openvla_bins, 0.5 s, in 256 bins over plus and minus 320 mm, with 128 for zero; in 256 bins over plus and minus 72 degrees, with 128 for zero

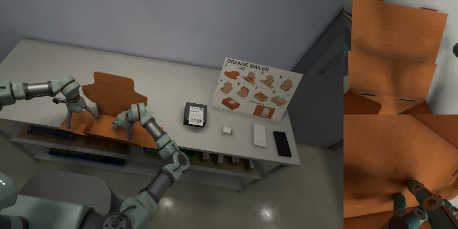R -289 60 1049, -60 30 74, -76 -49 -42, 31, tips 0 34 130, 13 12 155, -17 8 155. L -481 6 1034, -16 54 83, -48 -77 41, 142, tips 0 81 147, 71 -41 146, -69 -41 147. Base. Camera 1754, 9 -54 -84

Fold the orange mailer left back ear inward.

128 128 128 128 128 128 67 128 128 128 128 128 128 128 129 128 139 126 134 130 124 125 255 128 128 128 128 128 128 128 128 128 128 128 128
